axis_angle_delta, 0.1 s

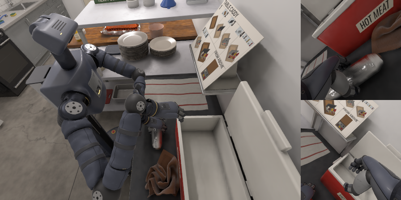R 488 -258 301, 18 3 -98, 97 13 18, 44, tips 15 18 124, 21 76 125, 4 77 125, -12 77 122, -27 79 109. L 418 -192 27, 0 0 -100, -99 14 0, 61, tips 15 -8 125, 21 -83 125, 4 -84 125, -13 -84 121, -27 -82 109. Base. Camera 407 -580 848, 0 62 -78, 99 -11 -9

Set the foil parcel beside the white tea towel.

right position: 0.0 0.0 0.0; rotation: 0.18 0.96 -0.21 0.4; gripper: 4.4; thumb: 0.0 0.0 0.0; index: 0.0 0.0 0.0; middle: 0.0 0.0 0.0; ring: 0.0 0.0 0.0; little: 0.0 0.0 0.0
left position: 0.0 0.0 0.0; rotation: -0.13 -0.39 0.91 0.1; gripper: 4.6; thumb: 0.0 -1.6 -0.1; index: 0.0 1.0 -0.1; middle: 0.0 0.7 -0.1; ring: 0.0 0.4 -0.1; little: 0.0 0.2 0.0
base: 0.0 0.0 0.0
